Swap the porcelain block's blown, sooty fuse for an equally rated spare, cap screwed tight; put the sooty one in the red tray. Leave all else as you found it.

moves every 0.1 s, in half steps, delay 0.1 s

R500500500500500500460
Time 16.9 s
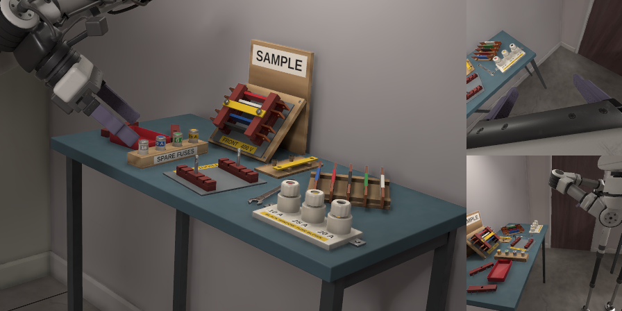C518 R469583525576565508512499401110e458533604

R509504505504504502460
R525510515511512507460
R547518531522522517500
R566526544530532523460
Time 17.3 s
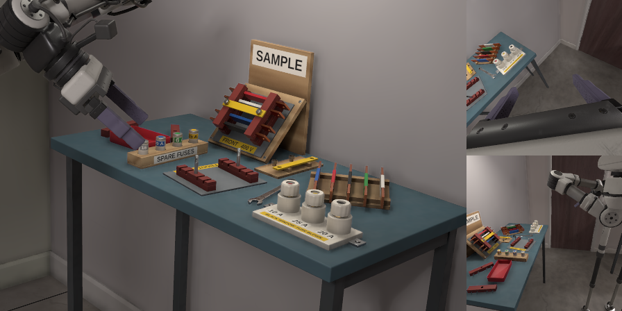C518 R475585528572569508503509400094e457535611

R577530551533540526460
R583532553535546526500
R585534554535548528500
R584534556533550528500
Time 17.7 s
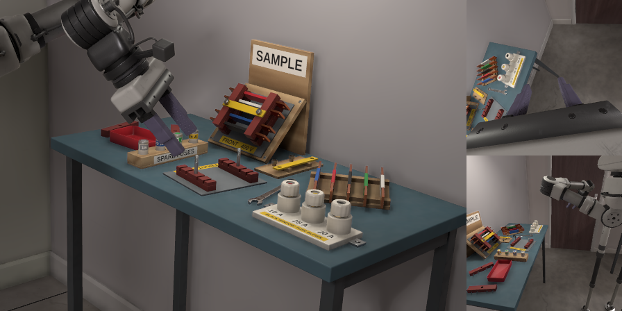C518 R493592539559580506468531410054e452543627

R584534556531552528500
R584534556527552525500
R585532554525554525500e500534516
R585532554523556527500e509536505
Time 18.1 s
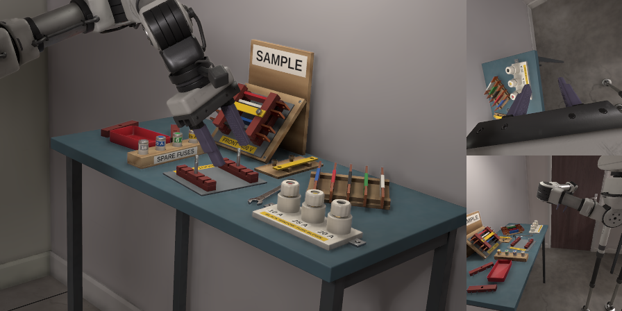C518 R511599551544590505431537438054e450549633

R585532554521558527500
R584532556519558524500
R582532555515560524500
R582532555513560526500
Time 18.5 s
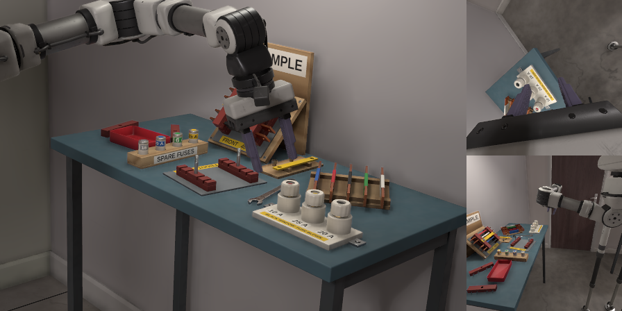C518 R530606562527596502406527478054e454556630

R584532556511560523500
R585532554509562523500
R579530551506558523500
R571528546504552521500
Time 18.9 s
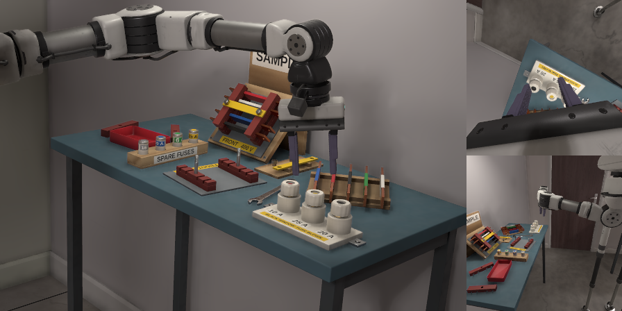C518 R548613574509600501403508522054e463562618

R558522537502542514500
R540514525501530510500
R523508515502518504500
hold
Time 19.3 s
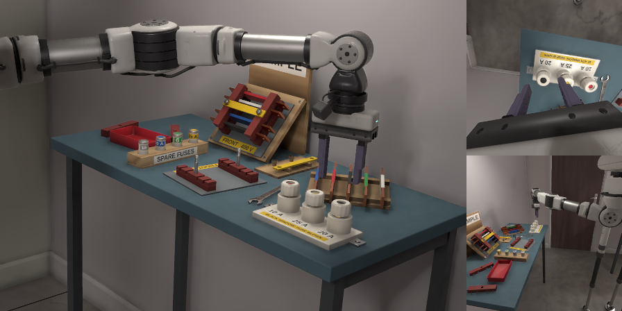C518 R557617580500600500410500544054e469565603

hold
R500498500500500500500
hold
hold
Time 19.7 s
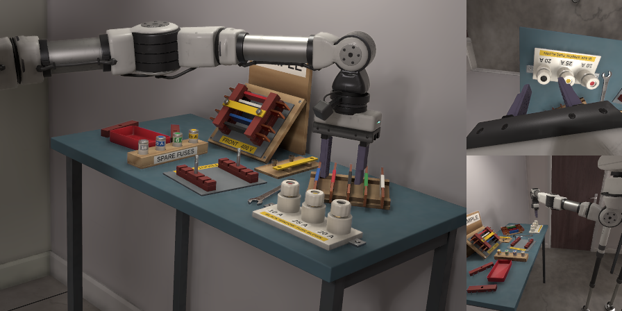C518 R557617580500600500411500545054e469565603

R504516500500534500500
R506532505500570500500
R504542504500586500500
R504542504500588498500
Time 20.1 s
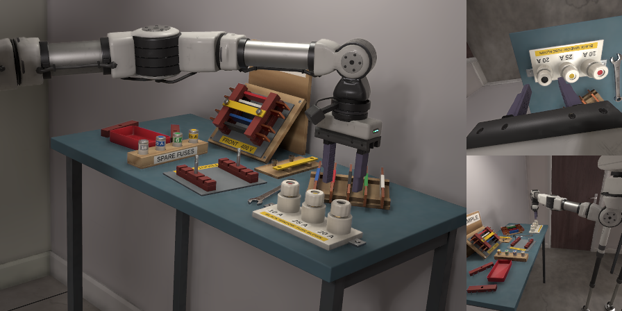C518 R558622580500600500436500577054e470568602

R504538504500586498500
R502536502500580500500
R500534500500576500500
R500530500500568500460
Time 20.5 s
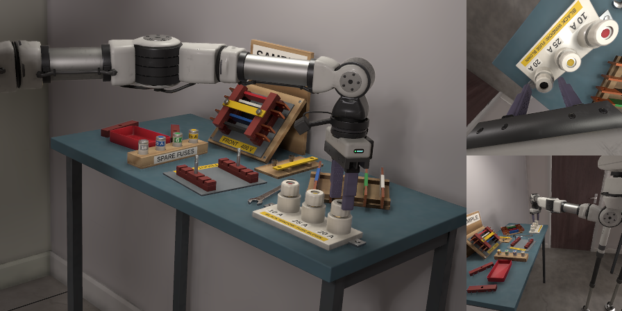C518 R558630581500600500492500600054e470572603

R500520502500540500460
R500508500500514500460
R500500500500502500460
R500498500500500500466
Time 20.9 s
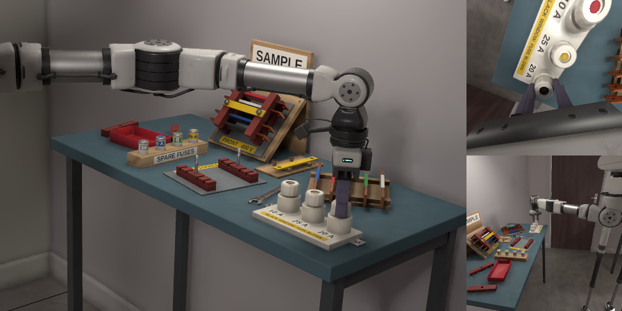C518 R558633581500600500510500599034e470574603

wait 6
R500496500
hold
hold
R500496500500454500500
R500498500500406500500
R500498500500386500500
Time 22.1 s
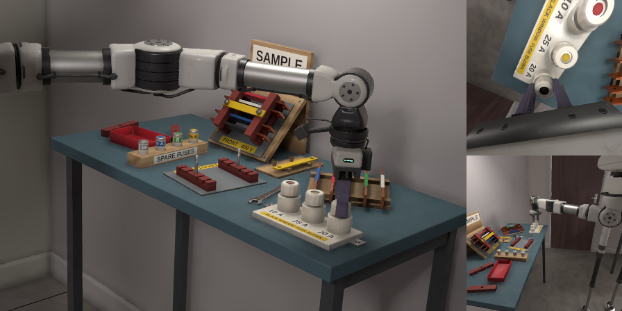C518 R558633581500600500488500599033e470574603

R500498500500386500500
R500498500500388500500
R500498502500388500500
R500498502500388500500
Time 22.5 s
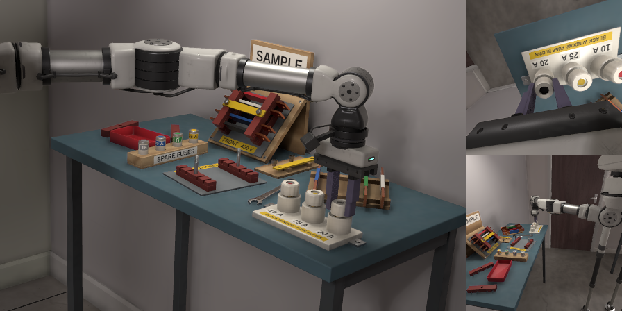C518 R558633581500600500418500558033e470573603

R500498502500388502500
R500498502500388502500
R500498500500386500500
R500498502500386502500
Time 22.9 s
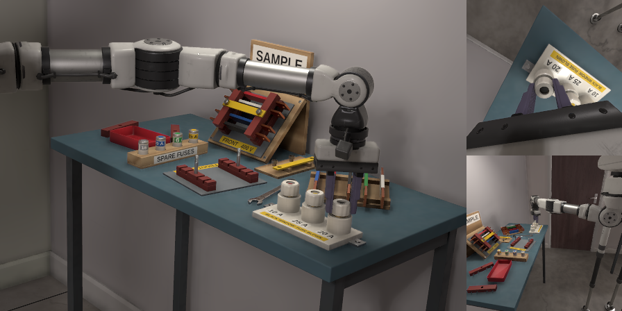C518 R558633581500600500402500478033e470573603

R500498502500388502500
R500498502500388502500
R498498500500388502500
R498498500500388502500
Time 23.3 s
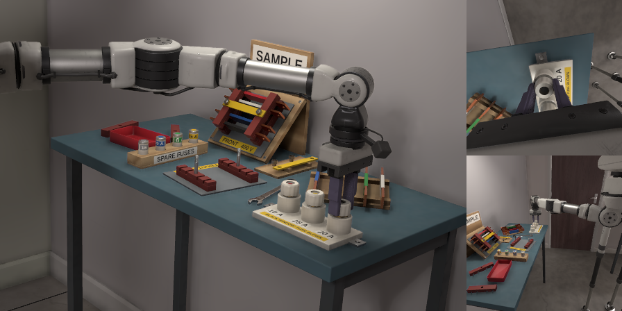C518 R558632581500600500451501413033e470573603

R498498500500388502500
R498498500498388502500
R498498500498388502500
R498498500498388502500
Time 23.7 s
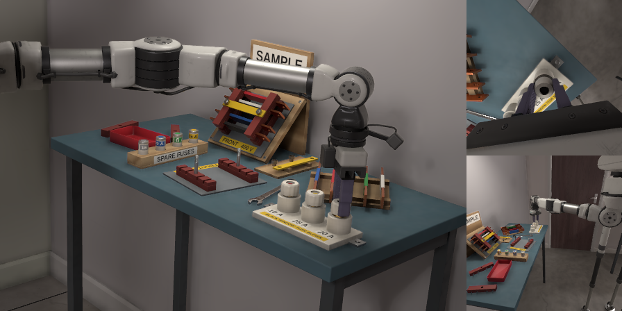C518 R558632581500600501531501405033e470572603

R498498500498388502500
R500498500498388500500
R500498500498388500500
R500498500498388500500
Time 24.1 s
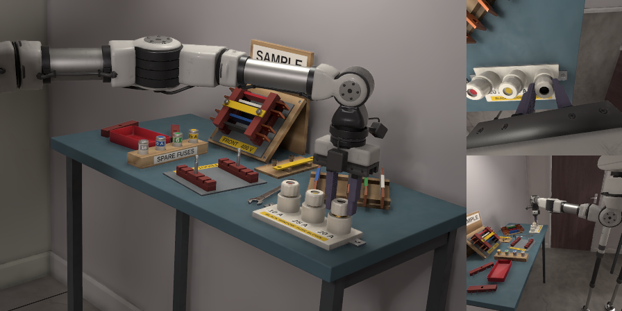C518 R558632581500600501591500459033e470572602

R500498500498388500500
R500498500498388500500
R500498500498388500500
R500498500500388500500
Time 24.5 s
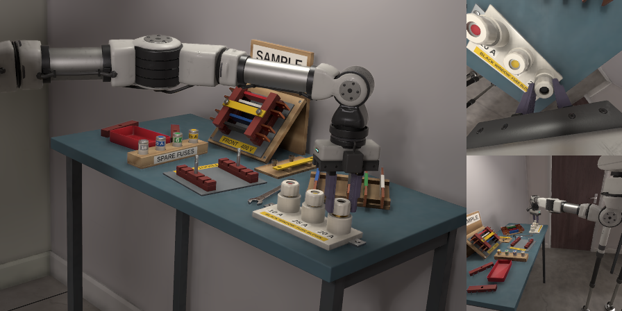C518 R558632581500600500592500540033e470572602

R500498500500396500513
R500498500498434500500
hold
R500498500500496500500
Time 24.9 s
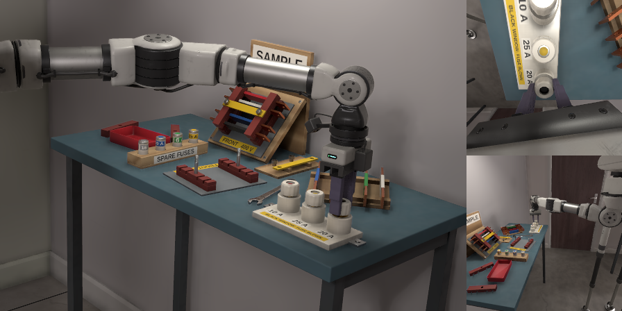C518 R558632581500600500553500585038e470571603

hold
hold
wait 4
R500502500
hold
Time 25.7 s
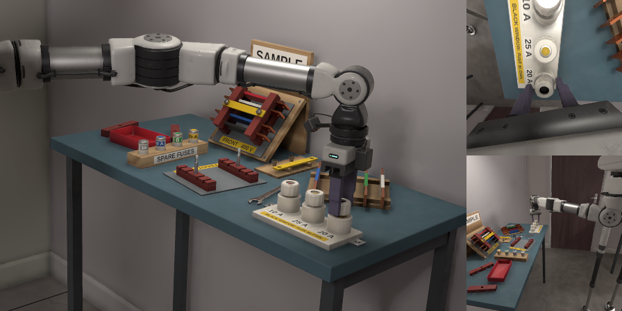C518 R558632581500600500552500585046e470571603

hold
hold
R500500500500546500500
R500500500500592500500
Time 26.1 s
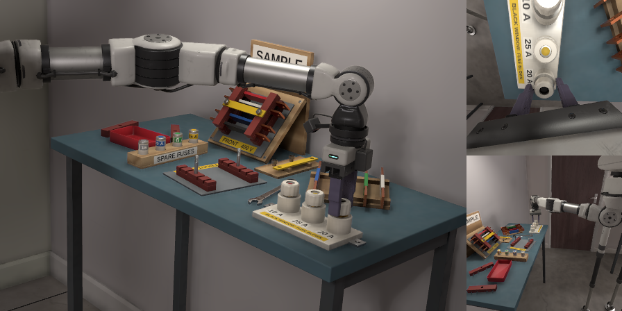C518 R558632581500600500563500578046e470572603

R500500498500610500500
R500500500500612500500
R500500500500612500500
R500500500498612500500
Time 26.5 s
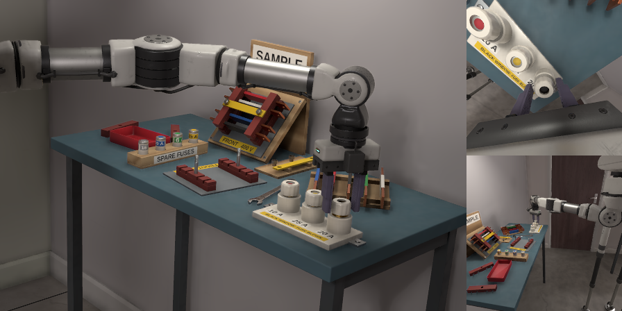C518 R558632581500600500600500507046e470572602

R500500500498612498500
R500500502500612498500
R500500500500612500500
R500500498500612500500
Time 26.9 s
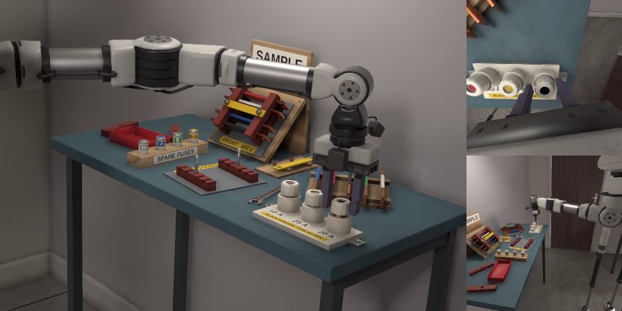C518 R558632581500600500572500430046e470572602

R500500500500612498500
R500500502500612498500
R500500500500612500500
R500500500500612500500
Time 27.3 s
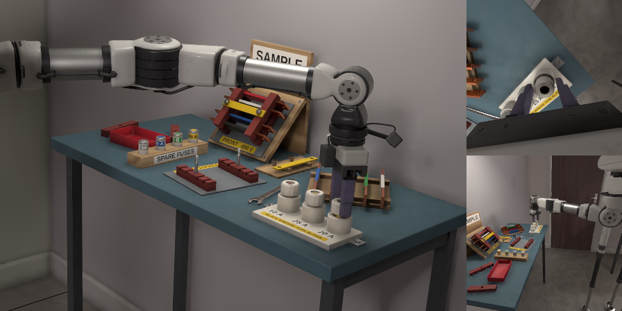C518 R558632581500600500497500400046e470572603

R500500500500612500500
R500500500500612500500
R500500500500612500500
R500500500500612500500
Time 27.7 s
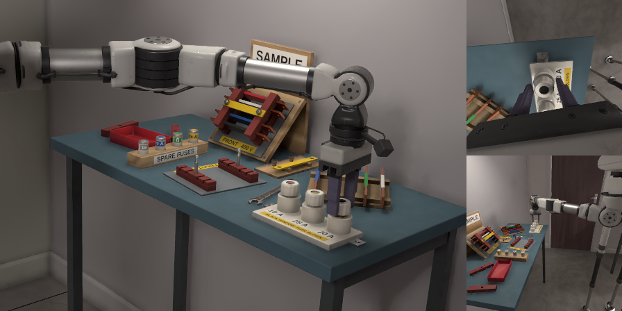C518 R558632581500600500424500435046e470573603

R500500500500612500500
R500500500498612500500
R500500500498612500500
R500500500500610500500
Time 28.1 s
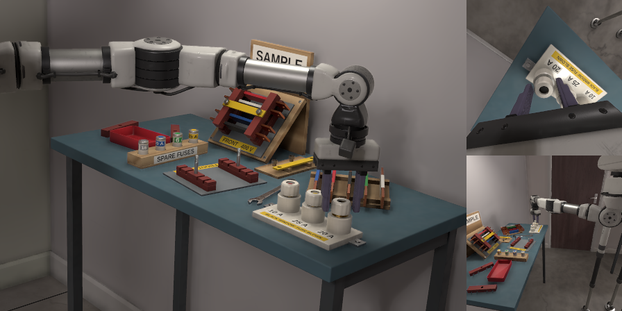C518 R558632581500600500401500513046e470573603

R500500500500610498500
R500500498500612498500
R500500500500612500500
R502500500500612500500
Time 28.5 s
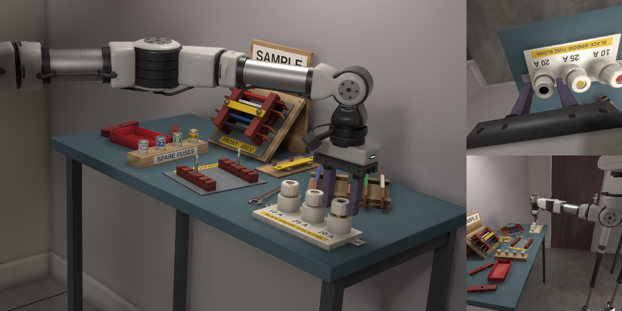C518 R558632581500600500442500582046e470573603

R502500500500612500500
R500500500500604500500
R498500500500566500500
hold
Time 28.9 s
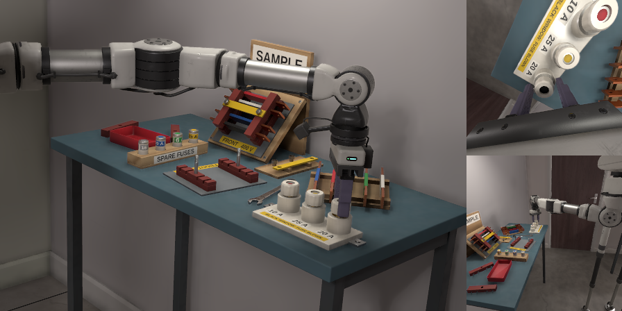C518 R558632581500600500508500600046e470573602

R500500500500504500500
R502500500500500500460
R500500500500500500460
R500500500500500500460
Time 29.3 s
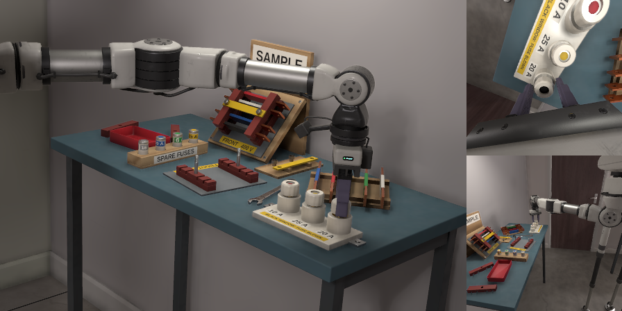C518 R558632581500600500510500599046e470573602

hold
hold
R500500500500500500465
hold
